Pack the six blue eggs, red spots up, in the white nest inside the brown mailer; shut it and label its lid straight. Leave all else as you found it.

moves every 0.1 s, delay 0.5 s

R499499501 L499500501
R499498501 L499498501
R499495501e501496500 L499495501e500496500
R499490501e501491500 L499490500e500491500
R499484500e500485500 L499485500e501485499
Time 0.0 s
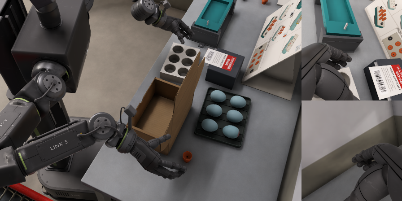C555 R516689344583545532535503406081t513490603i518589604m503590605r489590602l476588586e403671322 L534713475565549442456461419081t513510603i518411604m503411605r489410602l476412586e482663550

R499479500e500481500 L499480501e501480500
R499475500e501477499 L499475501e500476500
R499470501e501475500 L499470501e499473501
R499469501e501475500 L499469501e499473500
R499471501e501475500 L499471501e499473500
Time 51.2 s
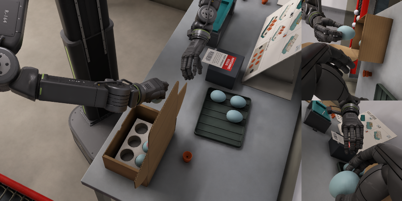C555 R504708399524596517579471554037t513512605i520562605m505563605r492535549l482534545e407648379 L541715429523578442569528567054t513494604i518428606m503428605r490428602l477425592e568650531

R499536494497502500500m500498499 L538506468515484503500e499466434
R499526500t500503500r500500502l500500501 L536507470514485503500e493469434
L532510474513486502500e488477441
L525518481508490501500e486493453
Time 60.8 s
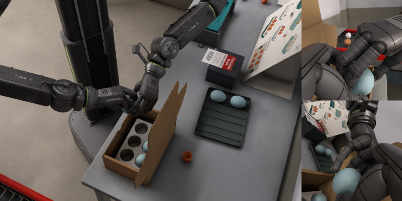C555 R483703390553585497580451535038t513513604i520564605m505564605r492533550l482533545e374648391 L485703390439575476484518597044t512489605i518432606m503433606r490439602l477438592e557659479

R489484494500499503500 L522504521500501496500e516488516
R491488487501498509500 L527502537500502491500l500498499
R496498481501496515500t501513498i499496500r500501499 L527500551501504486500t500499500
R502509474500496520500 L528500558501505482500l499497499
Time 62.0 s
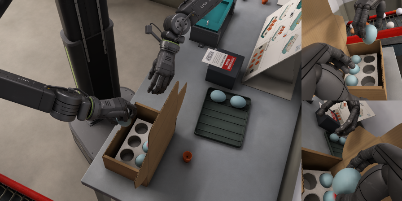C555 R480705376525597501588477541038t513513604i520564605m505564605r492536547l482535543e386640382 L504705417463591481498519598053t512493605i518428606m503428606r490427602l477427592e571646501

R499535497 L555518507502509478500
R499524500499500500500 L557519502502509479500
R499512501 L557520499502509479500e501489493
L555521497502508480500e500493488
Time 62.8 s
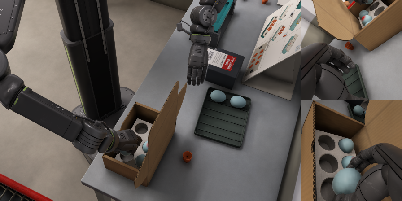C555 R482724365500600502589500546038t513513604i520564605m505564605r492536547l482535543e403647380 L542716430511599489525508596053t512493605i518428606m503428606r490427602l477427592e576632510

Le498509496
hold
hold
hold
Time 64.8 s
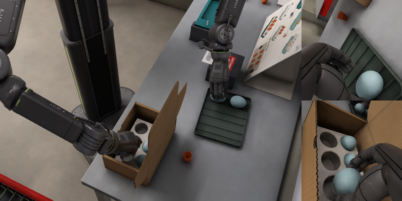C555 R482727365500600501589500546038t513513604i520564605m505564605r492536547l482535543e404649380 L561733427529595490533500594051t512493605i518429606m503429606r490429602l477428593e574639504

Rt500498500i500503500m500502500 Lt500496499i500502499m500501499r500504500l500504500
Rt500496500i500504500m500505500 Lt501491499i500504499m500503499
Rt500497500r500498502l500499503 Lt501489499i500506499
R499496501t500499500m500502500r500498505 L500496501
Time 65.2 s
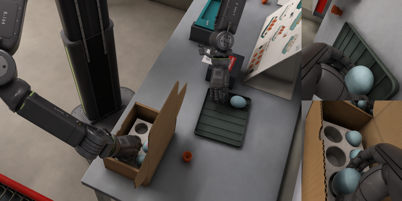C555 R482732365500600501589500546041t513512605i520565605m505565606r492536547l482535543e405652381 L562738427529595490533500594042t513488605i517433606m503435606r490435602l477434591e573643504

R499483501t500497500i500503500m500503500r500499504l500498505 L500482500t501489498i500508499m500506499r500502500l500502500
R499466502i500503500r500500503 L498465501499499500500
R499452505500500499500r500500502l500500502 L487455502499497503500r500502500e508467505
R498448510501501496500l501500501 L473455505499495507500t500488498
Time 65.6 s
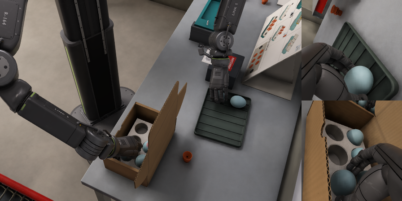C555 R482733365500600501589500546047t513509605i520569605m505569606r492536547l482535543e406652381 L562738427529595490533500594039t513486604i517434605m503435605r490439602l477438591e573643504

R496456517502502490500r500500502l501500501 L456465507499493512500
R495468523504502484500 L443475507498491516500
R494477528505503479500r500500502l500500501 L436482505498490518500
R494481531505503477500l500500501 L434484502498489519500
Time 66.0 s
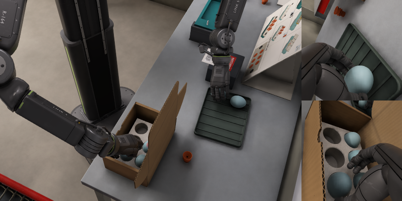C555 R482726365500600501589500546053t513507605i520572605m505572606r492534552l482533548e402647379 L562731427529595490533500595038t513486604i518435605m503436605r490441602l477439591e575636506

R494481532505504477500 L434484497498489520500e495519490
R494481533505504477500r500500501 L435484493498489520500e493521483
R494481534506503477500 L436484486499489520500e491522474
R494482534505503477500 L438484481500489520500e488524469
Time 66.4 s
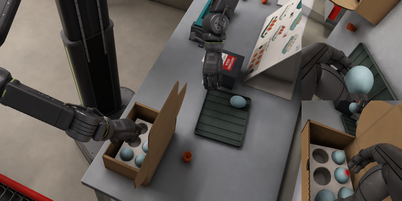C555 R481711371512599503589488544054t513506605i520572605m505572606r492534554l482533549e390643381 L546719429516598490524506597038t513486604i518435605m503436605r490442602l477440591e575635509

R495482533505503477500 L441484473501489520500e486523463
R495484531505504478500 L445483466501489520500e482522459
R495486527504503481500 L451484458502489519500e479519455
R496489521503503484500 L457484454502490517500e476515454
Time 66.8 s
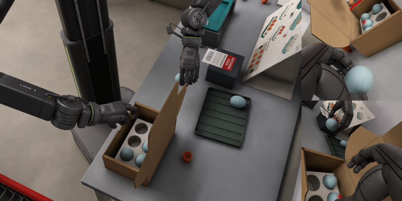C555 R480704382539592508584461539054t513506605i520572605m505572606r492534555l482533550e378645388 L523714427494599488508512599038t513486604i518435605m503436605r490442602l477440591e573642504

R498493513502502490500 L465487455502491514500e477510458
L474489461502493511500e480506465
L485493475501495507500e487503478
hold
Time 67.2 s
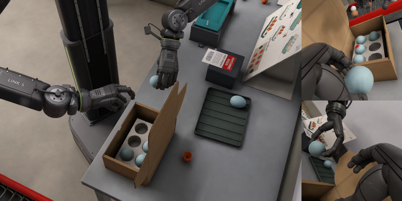C555 R479698393561578511572439533054t513506605i520572605m505572606r492534555l482533550e369650396 L502708417472595487492511599038t513486604i518435605m503436605r490442602l477440591e567649490

hold
hold
hold
hold
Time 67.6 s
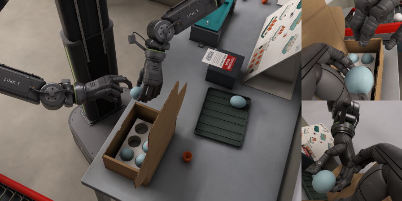C555 R478695397570570512565430530054t513506605i520572605m505572606r492534555l482533550e367653399 L490704401458590487480505598038t513486604i518435605m503436605r490442602l477440591e560652477

hold
L501500501
hold
L501500502
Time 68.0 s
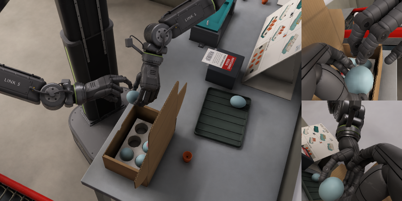C555 R478695397570570512565430530054t513506605i520572605m505572606r492534555l482533550e367653399 L489704400457589486479505598038t513486604i518435605m503436605r490442602l477440591e560652476

hold
hold
hold
R507507503
R514514505501499500500
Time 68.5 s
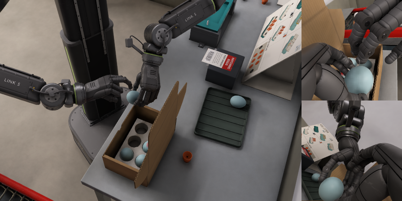C555 R478695397570570512565430530054t513506605i520572605m505572606r492534555l482533550e367653399 L489704399457589486479505598038t513486604i518435605m503436605r490442602l477440591e560652477

R519518506
R519517506t500503500i500498500m500497500
R516515505t500505500i500495500m500495500
R513513504m500495500
R508508503t500505500i500495500m500494500
Rt500504500i500495500
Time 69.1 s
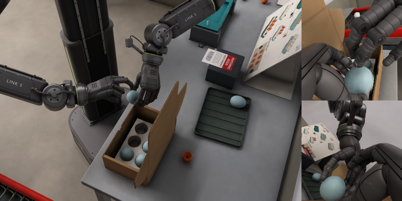C555 R481698398570570513565430530054t513506605i520572605m505572606r492534555l482533550e371657399 L489704400457589486479505598038t513486604i518435605m503436605r490442602l477440591e560652477

Rt500504500
Rt500501500i500499500m500499499
Rt500506500i499498500m500496499r500500499l500500499
Rt500511498i499496499m500494498r500500497l500500498
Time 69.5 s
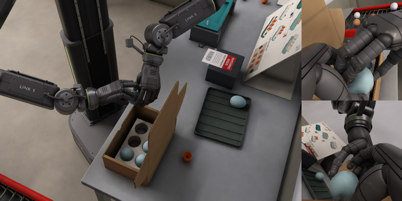C555 R487704399570570513565430530045t513510605i520568605m505568606r492534555l482533550e375662399 L489704399457589486479505598038t513486604i518435605m503436605r490442602l477440591e560652477

Rt500512498i499495499l501500498
Rt500513498i500494499m500493499l501500498 Lt500491499i500505500m501504500
Ri500494499r500500498l501500498 Lt500497500i500502500m500501500
Rr500500498 Lt500501500i500499500m500499500r500499500l500499500
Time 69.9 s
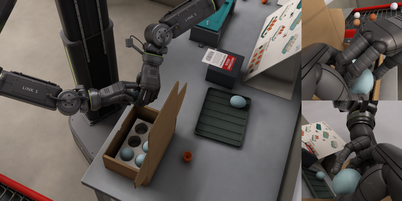C555 R487704399570570513565430530041t513512605i520565606m505565605r492534555l482533550e375662399 L489704400457589486479505598038t512486604i518435605m503436605r490442602l477440591e560652477

Rm500493498r500500498l500500498 Lt500501500i500499500r500498500l500498500
Lt500502500i500498500m500498500r500497500l500497500
Rt501511498r500500498l500500498 Lt500502500i500498500m500497500r500497500l500497500
Ri499496500m500494499r500500498 Lt500505500i500495500m500494500r500493500l500493500
Rl500501498 Lt500505500m500494500r500489500l500489500
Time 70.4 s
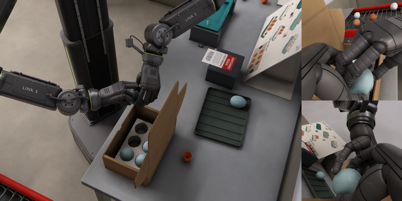C555 R487704399570570513565430530038t513513604i520564605m505564606r492534552l483533547e375662399 L489704399457589486479505598039t512487604i518435606m503436606r490442602l477440591e560652477

Rt500511499r499501498 Lr500490500l500491500
Ll501496500
R499498501t500510499l500501499 L502500503l500499500
R492492496500499502500t500510499m499495498r500501499 L513502509499500498500l500499500
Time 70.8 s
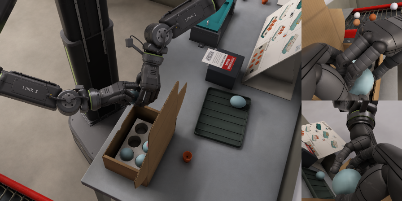C555 R487704399570570513565430530038t513513604i520563605m506563605r492534550l482533545e375662399 L489704400457589486479505598044t512489604i518432605m503433606r490438602l477436592e560652477

R486487491499499504500t500509499i500497499m499495499 L526504519499500496500
R488489488497498510500t500508499m500496499r500501500 L534509533497499491500
R495496487496497516500r500501501l500500501 L537513545496498486500e518500544
R502503485495497521500t500510499i500496500m500495499 L539516550496499482500e517499546
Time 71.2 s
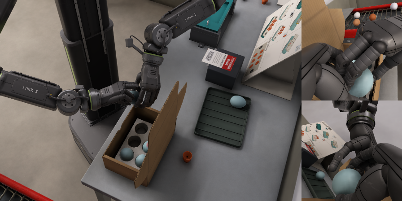C555 R487704399570570513565430530038t513513604i520564606m506563606r491534548l482534543e375662399 L489704400457589486479505598053t512493604i518429606m503428606r490428602l477427592e560652477

R505507482494497523500t500512498m500494498r500501500 L542516549497500481500e516494545
R506509479494497524500i499495499l500500499 L547516543499503480500
R507510478494496524500 L552516537500504480500
R507510479494497523500t500510499i499496499r500500499 L556515528502507480500
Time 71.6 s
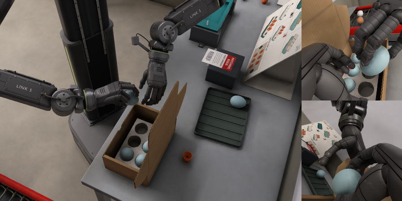C555 R483701396565575513569435532039t513512605i520564605m505563606r492535547l482535543e374654394 L498706406463592484478508597053t512494604i518428606m503428605r490428602l477426592e565652488

R507511480494497523500 L560514521503509481500e510476529
R507511481494497523500t501513499i500495500 L562512513504511482500e509473519
R507514483494497523500t501513498 L564511507504512483500
R506520485495498519500 L564510500505513484500
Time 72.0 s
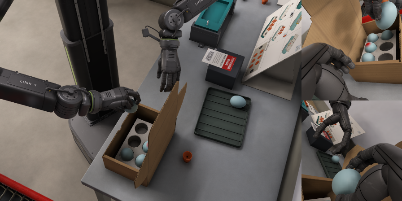C555 R484705389542590510582458539038t513513604i520563605m505563605r492536548l482535543e383643384 L513712423485597481482516597053t512494604i518428606m503428605r490428602l477426592e571650504

R504528488496498513500t500511498 L564508494505514485500
R502534492498499507500t500509499i499496499m500495499 L563507489506515486500
R500536497t500508499 L562506485506516487500
R499526500i499497499l501500501 L558507483505516489500
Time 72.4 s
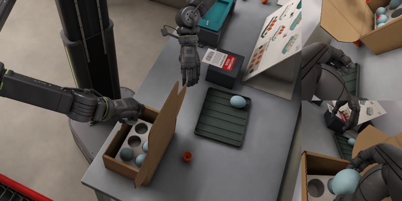C555 R486709382515599504588485545038t513513605i520563605m505563605r492536547l481535543e396636378 L535717429505599485497516599053t512494604i518428606m503428605r490428602l477426592e574641513

Rt500509499r500500501 L553509483504515490500
Rt501511499i500495500m500494499 L540517487503510493500
Rt501513498i500494499 L527523491
Rm500493498r500500499 L513520496
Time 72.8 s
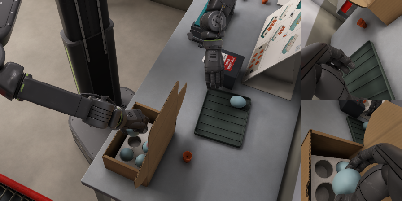C555 R487720377500600501588500547038t513513605i520564605m505564605r492536547l481535543e405640377 L558721428520597489516508598053t512494604i518428606m503428605r490428602l477426592e576633510

Rt500511498i499495499l500501499
Rt500510499m500494499
Ri499496500
hold
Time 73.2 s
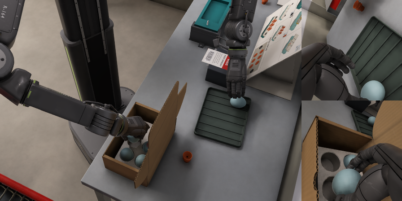C555 R487725377499600500588500547038t513513605i520564605m505564605r492536548l482535543e406642377 L576725422528595490533501595053t512494604i518428606m503428605r490428602l477426592e575630500

hold
Rt500509499m499495499
Rt500508499i500497499m500496499l500499501
Rt500506499i500498499r500500501
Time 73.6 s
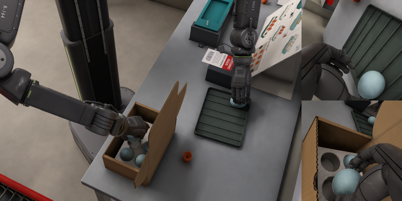C555 R487725378500600500588500547038t513513605i520563605m506563605r492536547l482535543e406642377 L578729421529595490533500595053t512494604i518428606m503428605r490428602l477426592e574633498

Rm500497499r500499502l500499502 L498498501
Rt500507499m500496499
Rt501511499i499496500m500494499
Rt501513498i499494499m500493498r500501499
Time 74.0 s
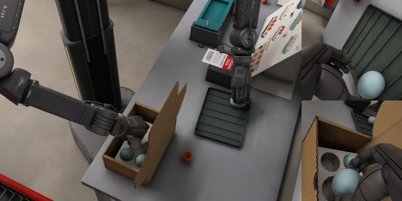C555 R487725377500600500588500547038t513513605i520564606m505564606r492536547l482535543e406642377 L578729421529595490533500595053t512494604i518428606m503428605r490428602l477426592e574633498

Rl500501499
R499503501 L500505500
R499509501 L502514499
R499513501 L503521499t500494500i500504500m500505500r500505500l500505500
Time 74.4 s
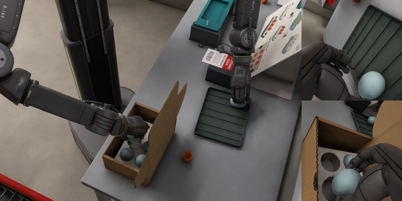C555 R487725378500600500588500547039t513513604i520564605m505564606r492535549l482534544e406642377 L578729421529595490533500595053t512494604i518428606m503428605r490428602l477426592e574633499

R499515501 L504524499
R499514501t500506499i500497500m500497499 L503519500i500504500m500505500r500505500l500505500
R499513501t499500500i500499500m500499500 L501511500t500495500i500505500m500505500r500505500l500505500
R499510501t500499500i500501500m500501500 Lt500499500i500501500m500501500
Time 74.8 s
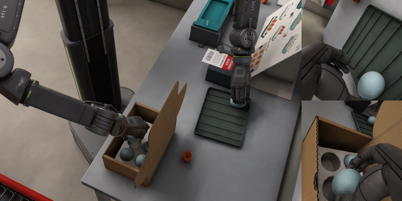C555 R487726377500600500588500547038t513513604i520563605m505563605r492536548l481535543e406642378 L578731421529595490532500595053t512494604i518428606m503428605r490428602l477426592e574634498

Rt500499500i500502500m500502500 L499500501t500495500i500503500m500502500r500505500l500505500
Rt500499500i500503500m500503500 Lt501490499i500504499m500502499
Rt500498500i500503500m500503500 Lt501488498i500506499
Rt500497500i500504500m500505500r500500501l500499502
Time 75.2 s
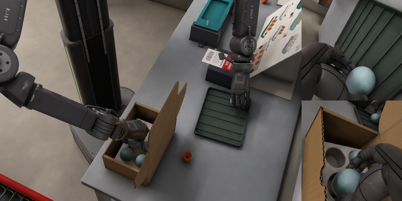C555 R487731377500600500588500547039t513512604i520564605m505564605r492536548l481535543e408646379 L580738420529595490533500595042t512488604i518433606m503434606r490433602l477432592e572640496

Rr500500503 Lt501488498i500507499m500504499r500503500l500502500
R499490501t500497500i500505500m500505500r500498505l501498504 L500490500500501500500i500508499
R499474501t500497500r500499503l500499503 L500474501l500502500
R499457503500500499500r500498503l500500502 L494459503499499501500
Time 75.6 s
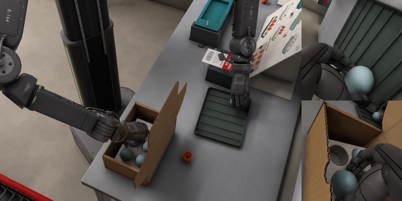C555 R487733378500600500588500547043t513510604i520566605m505567606r492536548l481535543e408647379 L580738420529595490533500595039t512486604i518434605m503435605r490438602l477437592e572641496

R499447507500500497500r500499503l500500501 L483452509499496504500
R498450513501500492500r500499503l501499502 L468455516498493508500e508471524
R496461518502500486500l501499502 L454464521497491511500e506484533
R495472521503500480500 L445472523496490514500e503500537
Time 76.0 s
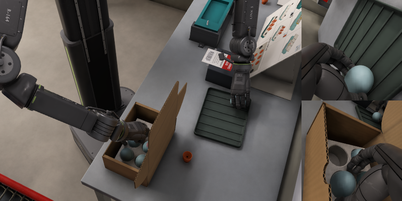C555 R487730377500600500588500547052t513507604i520571605m505572606r492535552l482533547e407645378 L580735420529595490533500594038t512485604i518434605m503435605r490441602l477438592e573638496

R494477524503501477500l500500501 L440476521495489515500e501508537
R495478525503501476500 L439477517495488516500
R495478527503501476500 L437478513495488517500
R495478527503500476500 L437479507496488517500
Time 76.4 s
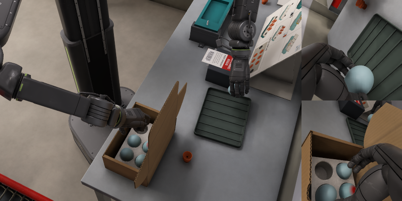C555 R487713381508600501588493546054t513506604i520572605m505573606r492533555l482533549e399637377 L571720424523597489527504596038t512485604i518434605m503435605r490441602l477439592e576627505

R495479527503501476500 L436480501496489518500
R495479526503501476500 L437482494496489518500
R495480526503501476500 L437483487496490518500e495523476
R495482524502501478500 L439485479497491517500e493525465
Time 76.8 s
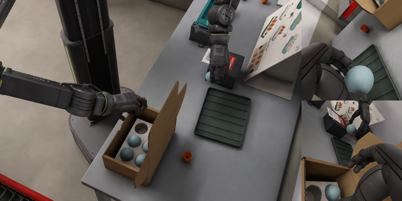C555 R486705389534594504583468545054t513506604i520572605m505573606r492534555l482533550e386641382 L549712430507599485511514598038t512485604i518434605m503435605r490441602l477439592e576631517

R496485520502501481500 L441487472497491517500e490526456
R497490513501501486500 L445489465498492516500e486527451
R499495507 L449491460498493515500e482525447
L455493459499494513500e480522450
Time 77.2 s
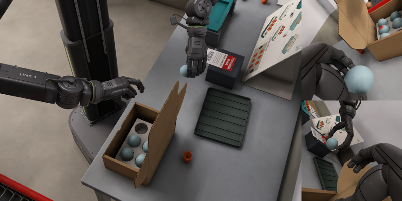C555 R486697399559580507571444543054t513506604i520572605m505573606r492534555l482533550e375649391 L527705429488597481494519598038t512485604i518434605m503435605r490441602l477439592e574639515

L463495462499495511500e480518457
L474496472499497508500
L486498485
hold
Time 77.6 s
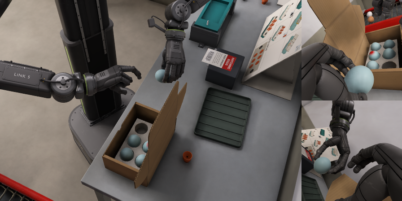C555 R485692404573568507560432542054t513506604i520572605m505573606r492534555l482533550e370655398 L507701417472593476480519596038t512485604i518434605m503435605r490441602l477439592e570648498

hold
hold
hold
hold
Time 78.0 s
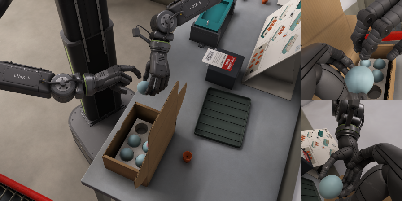C555 R485692404573568508560431541054t513506604i520572605m505573606r492534555l482533550e370656398 L496700405463589474474517595038t512485604i518434605m503435605r490441602l477439592e565653486

hold
L501500502
hold
hold
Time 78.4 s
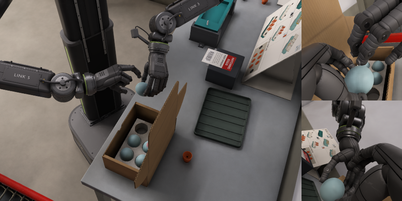C555 R485692404573568507560431541054t513506604i520572605m505573606r492534555l482533550e370656398 L496700405463589474474517595038t512485604i518434605m503435605r490441602l477439592e564653486

hold
hold
R507506502
R515513503
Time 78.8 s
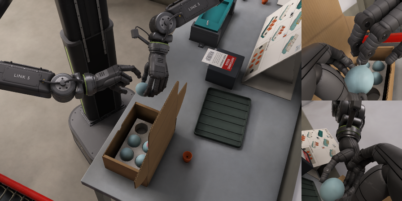C555 R485692404573568507560431541054t513506604i520572605m505573606r492534555l482533550e370656398 L496700405463589474474517595038t512485604i518434605m503435605r490441602l477439592e565653486

R520517504
R519517503t500503500i500497500m500497500
R516514503t500505500i500494500m500495500
R513512503t500505500m500495500 L500499502
R508507503t500505500i500495500m500495500
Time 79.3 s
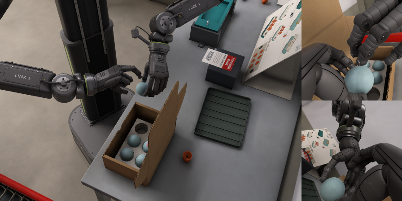C555 R487694404573568508560431541054t513506604i520572605m505573606r492534555l482533550e372658398 L496700405463589474474517595038t512485604i518434605m503435605r490441602l477439592e565653486

Rt500504500i500496500m500495500
Rt500504500
Rt500501500i500499500m500499499
Rt500506499i499498500m500498499r500500499l500500499
